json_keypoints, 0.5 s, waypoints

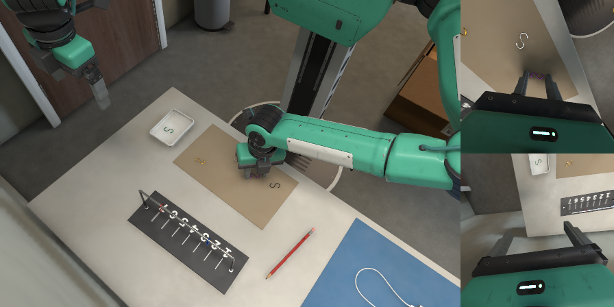R 649 -244 306, 0 0 -100, 0 100 0, 110. L 460 69 16, 0 0 -100, -68 73 0, 35. Camera 873 218 798, -46 -26 -85, -56 83 5
{"right": {"points": [649.7, -243.9, 425.6, 649.4, -308.8, 305.6, 649.5, -178.8, 305.7]}, "left": {"points": [460.0, 68.9, 136.1, 441.5, 89.5, 16.1, 479.0, 48.8, 16.1]}}

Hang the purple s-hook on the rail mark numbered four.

{"right": {"points": [649.7, -243.9, 425.5, 649.5, -308.8, 305.5, 649.6, -178.8, 305.5]}, "left": {"points": [460.3, 69.0, 131.9, 442.3, 88.9, 11.9, 478.8, 49.4, 11.9]}}
